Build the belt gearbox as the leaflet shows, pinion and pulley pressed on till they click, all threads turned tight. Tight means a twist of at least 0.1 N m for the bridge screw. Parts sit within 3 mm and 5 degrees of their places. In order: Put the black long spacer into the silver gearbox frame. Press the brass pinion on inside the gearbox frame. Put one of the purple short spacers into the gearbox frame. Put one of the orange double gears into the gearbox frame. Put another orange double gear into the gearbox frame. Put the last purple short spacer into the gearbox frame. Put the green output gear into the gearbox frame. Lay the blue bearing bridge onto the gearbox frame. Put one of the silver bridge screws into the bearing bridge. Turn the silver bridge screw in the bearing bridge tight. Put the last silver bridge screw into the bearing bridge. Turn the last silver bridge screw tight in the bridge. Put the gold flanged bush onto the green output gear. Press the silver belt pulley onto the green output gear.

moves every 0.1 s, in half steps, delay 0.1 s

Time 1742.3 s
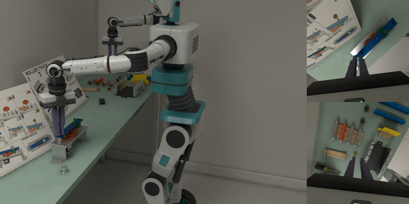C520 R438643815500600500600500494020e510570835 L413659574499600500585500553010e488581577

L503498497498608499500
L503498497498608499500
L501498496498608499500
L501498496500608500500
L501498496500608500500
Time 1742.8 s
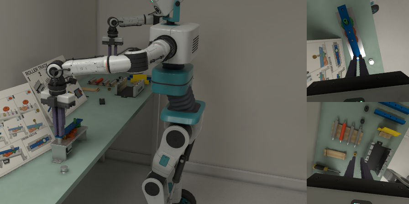C520 R438642815500600500600500494020e510570835 L414659574500600500588500453010e488581577

L501498498500608500500
L501498498500600500500
L501498498500562500500
L501498498500522500500
hold
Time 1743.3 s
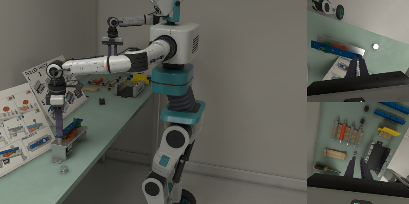C520 R438642815500600500600500494020e510570835 L414659574500600500518500402010e488581577

hold
L500498500500498500510
L500498500500498500506
hold
hold
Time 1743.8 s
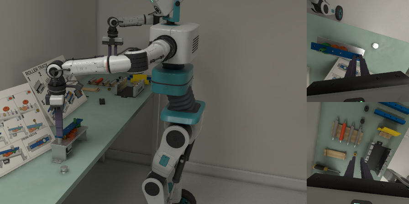C520 R438642815500600500600500494020e510570835 L414659574500600500517500402020e488581577

L500500500
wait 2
L500502500
L500502500500494500500
L500502500500454500500
L500500500500412500500
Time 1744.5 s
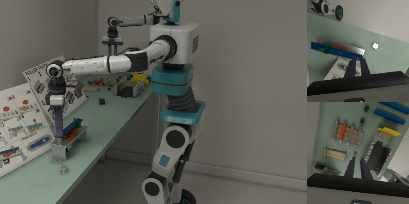C520 R438642815500600500600500494020e510570835 L414659574500600500519500402016e488581577

L500500500498396499500
L500500500498392499500
L499500502500392500500
L500500500500392500500
L501500498500390500500
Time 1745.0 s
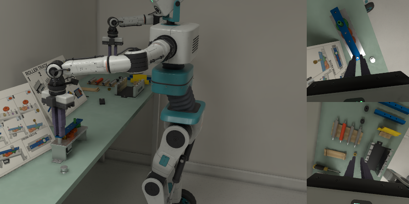C520 R438643815500600500600500494020e510570835 L414659574500600500591500459016e488581577

L500500500500392500500
L500500500498392499500
L500500500498392499500
L500500500500392500500
L500500500500392500500
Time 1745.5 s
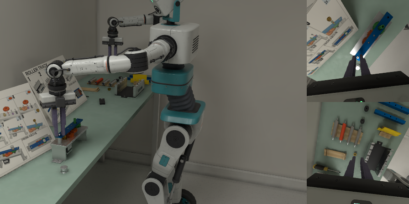C520 R438642815500600500600500494020e510570835 L414659574500600500581500559016e488581577

L500500500500392500500
L500500500500392500500
L500500500500392500500
L502500501500392500500
L500500500500390500500
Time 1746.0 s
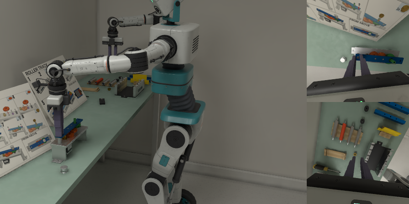C520 R438642815500600500600500494020e510570835 L414659574500600500490500599016e488581577

L500500500500390500500
L499500502500392500500
L500500500500392500500
L500500500500392500500
L500500500500392500500
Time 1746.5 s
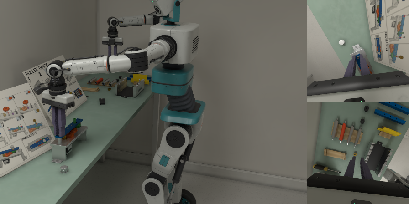C520 R438642815500600500600500494020e510570835 L414659574500600500409500540016e488581577

L500500500500392500500
L500500500500392500500
L500500500500392500500
L500500500500392500500
L500500500500392500500
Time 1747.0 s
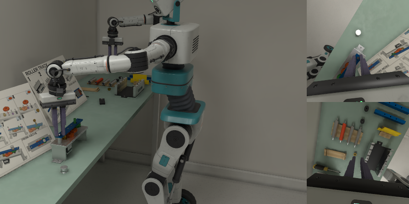C520 R438642815500600500600500494020e510570835 L414659574500600500419500441016e488581577

L500500500500400500500
L500500500497438501500
hold
L500500500500498500500
L500500500502500501484
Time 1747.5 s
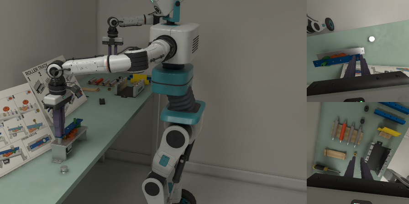C520 R438642815500600500600500494020e510570835 L414659574500600499475499403016e488580577

hold
hold
hold
hold
hold
